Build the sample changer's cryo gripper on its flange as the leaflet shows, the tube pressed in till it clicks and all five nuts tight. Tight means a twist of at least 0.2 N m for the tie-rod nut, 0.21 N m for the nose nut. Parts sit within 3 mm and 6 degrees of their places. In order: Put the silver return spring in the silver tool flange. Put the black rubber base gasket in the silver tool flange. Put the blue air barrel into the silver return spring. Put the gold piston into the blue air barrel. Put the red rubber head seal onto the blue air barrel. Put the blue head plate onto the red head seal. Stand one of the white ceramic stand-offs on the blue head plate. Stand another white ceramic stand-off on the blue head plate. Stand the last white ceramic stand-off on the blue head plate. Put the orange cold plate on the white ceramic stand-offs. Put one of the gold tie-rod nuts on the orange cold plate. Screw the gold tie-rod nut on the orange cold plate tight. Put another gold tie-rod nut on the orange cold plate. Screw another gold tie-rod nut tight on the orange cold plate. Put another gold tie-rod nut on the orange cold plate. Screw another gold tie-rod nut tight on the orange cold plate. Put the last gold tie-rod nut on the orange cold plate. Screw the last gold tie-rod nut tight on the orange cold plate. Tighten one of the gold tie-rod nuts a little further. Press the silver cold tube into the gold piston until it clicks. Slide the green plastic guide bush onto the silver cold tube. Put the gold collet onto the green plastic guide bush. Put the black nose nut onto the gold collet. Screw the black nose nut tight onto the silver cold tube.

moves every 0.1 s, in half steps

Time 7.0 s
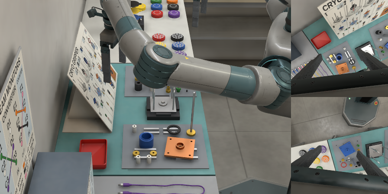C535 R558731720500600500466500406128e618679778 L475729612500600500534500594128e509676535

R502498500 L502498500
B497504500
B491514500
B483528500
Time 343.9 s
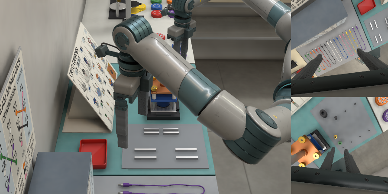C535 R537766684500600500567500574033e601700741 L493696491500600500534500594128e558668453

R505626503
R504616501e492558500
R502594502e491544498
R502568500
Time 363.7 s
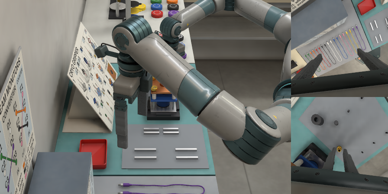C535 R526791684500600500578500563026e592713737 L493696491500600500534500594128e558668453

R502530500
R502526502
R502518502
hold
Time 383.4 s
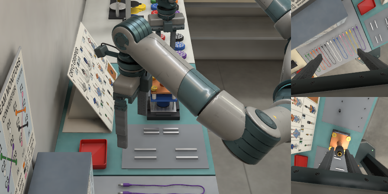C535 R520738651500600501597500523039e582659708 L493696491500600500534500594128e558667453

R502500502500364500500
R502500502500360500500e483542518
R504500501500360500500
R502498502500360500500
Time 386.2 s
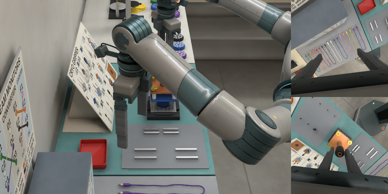C535 R519739652500600500551500414039e571694715 L493696491500600500534500594128e558667453

hold
R504504499500500500480e502492500
R504510499e504488501
R502514502e504486501
R502518502500504500500e504490501
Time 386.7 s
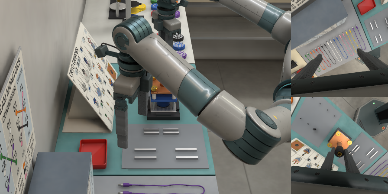C535 R520739651500600501551501414032e571692716 L493696491500600500534500594128e558667453

R502520502500530500500e504490501
R502520502500562500500
R502520502500598498500
R502520502500622498500
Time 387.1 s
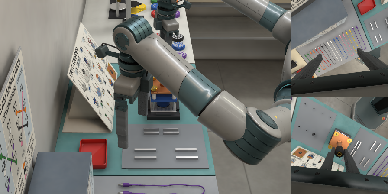C535 R520739651500600501526501403032e572688716 L493696491500600500534500594128e558667453

R502520502500636498500
R502520502500642500500e509482502
R502520502500644500500
R502520502500646500500
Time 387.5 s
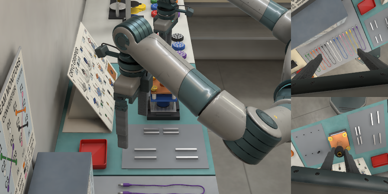C535 R520739651500600501451500413032e574684715 L493696491500600500534500594128e558667453

R502520502500646500500
R502520502500646500500e508480498
R502520502498644500500e510478500
R503520503498644500500e510476498
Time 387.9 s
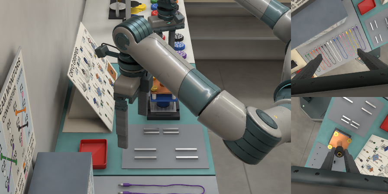C535 R520739651500600501403500476032e575680715 L493696491500600500534500594128e558667453

R503520503498644500500e507478496
R502518502500642500500e503486497
R502518502500642498500e501490496
R502518502500642498500
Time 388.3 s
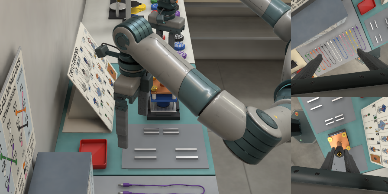C535 R519739651500600500410500544032e577675714 L493696491500600500534500594128e558667453

R502518502500644500500
R504518501500644500500
R504518501500646500500
R502518502500646500500e508470488
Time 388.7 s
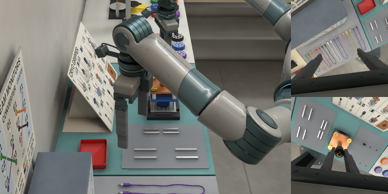C535 R519739651499600500480500598032e578671713 L493696491500600500534500594128e558667453

R502518502500646500500e507466484
R502518502500646500500e506464482
R504518501500646500500e506466482
R503518503500644500500e508466480
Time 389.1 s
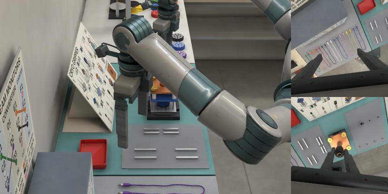C535 R519739651499600501558500582032e580664710 L493696491500600500534500594128e558667453

R503518503500644500500e507464476
R502518502500644498500e507464474
R502518502500646500500e506462470
R504518501500642500500e506462470
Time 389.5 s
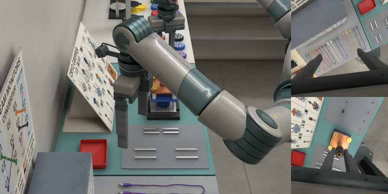C535 R519739651500600501599500515032e583657706 L493696491500600500534500594128e558667453

R502518502500606500500e503474477
Re499488486
R503518503
hold
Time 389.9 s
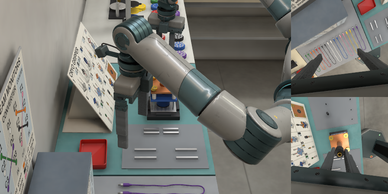C535 R519739651500600501595501470032e584652703 L493696491500600500534500594128e558667453

hold
R503518503500502500500
hold
R502518502
hold
R502518502500500500510
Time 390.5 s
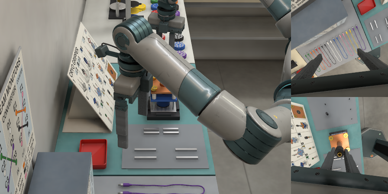C535 R519739651500600501595501469032e584652703 L493696491500600500534500594128e558667453

R502518502500500500507
hold
hold
R506490501500494500500
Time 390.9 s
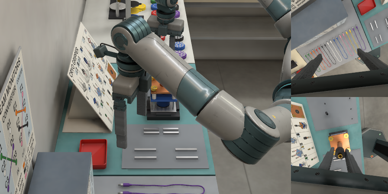C535 R519742651500600501595500469039e584653703 L493696491500600500534500594128e558667453

R504480501500480500500
R502478502500458500500
R502482502500436500500
R502492502500414500500
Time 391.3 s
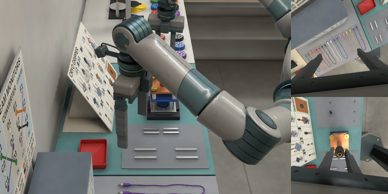C535 R519739651500600501598500483039e584654705 L493696491500600500534500594128e558667453

R504496501500392500500
R502500502498374500500
R502498502498366500500e485544524
R502500502500362500500
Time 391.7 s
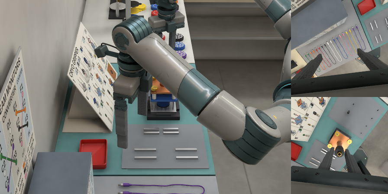C535 R520739651500600500591500542039e582661709 L493696491500600500534500594128e558667453

R502500502500362500500
R504500501500360500500
R502500502500360500500
R502498502500360500500e484540512
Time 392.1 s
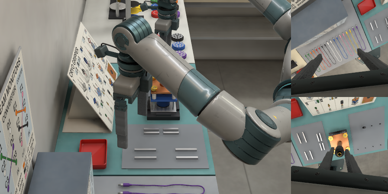C535 R520739651500600500524500597039e580668712 L493696491500600500534500594128e558667453

R502498502500360500500
R502498502500360500500
R504500499500362500500
R504500501500362498500e485536505
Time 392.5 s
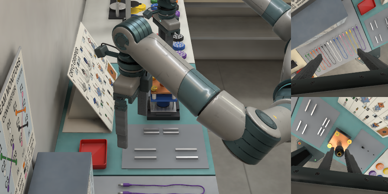C535 R520739651500600500448500585039e578674714 L493696491500600500534500594128e558667453

R504500501500360498500
R502498502500360500500
R502498502500360500500
R502500502500360500500e488532503
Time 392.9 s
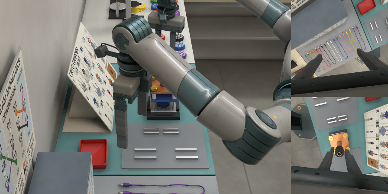C535 R520739651500600500403500523039e576679715 L493696491500600500534500594128e558667453

R502500502500360500500
R502500502500360500500
R502498502500362500500
R504498501500362498500e487528499
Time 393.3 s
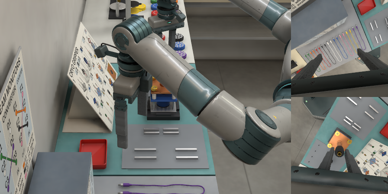C535 R520739651500600500415500447039e574685716 L493696491500600500534500594128e558667453

R502498502500362500500
R502498502500360500500
R504500501500360500500
R504500499500360500500e489524496
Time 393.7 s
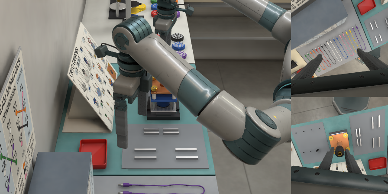C535 R520739652500600500478500402039e572689716 L493696491500600500534500594128e558667453

R502500502500360500500
R502498502500380500500
R502498502502422500500
hold
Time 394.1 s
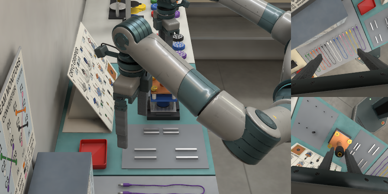C535 R520739652500600500545500411039e571692716 L493696491500600500534500594128e558668453

hold
R502498502500496500500
hold
hold
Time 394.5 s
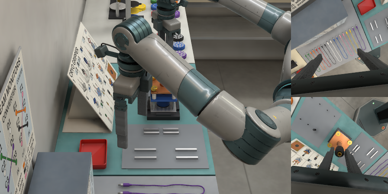C535 R520739651500600501550500413039e571692715 L493696491500600500534500594128e559667453

hold
R504504501500500500480e502496502
R504510501e504490501
R504516501e504488501
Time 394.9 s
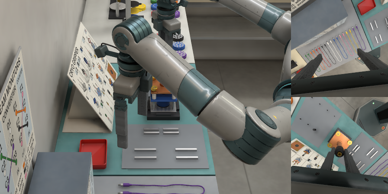C535 R520739651500600501550501413032e571691715 L493696491500600500534500594128e558667453

R502520502500506500500e504490501
R502522502500530500500e504490501
R502522502500562500500
R502522502500598500500
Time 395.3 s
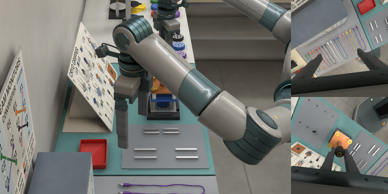C535 R520739651500600501538501407032e573688716 L493696491500600500534500594128e558667453

R502520502500622498500
R502520502500636498500
R502520502500642498500e506482499
R504520501500644500500e508478498
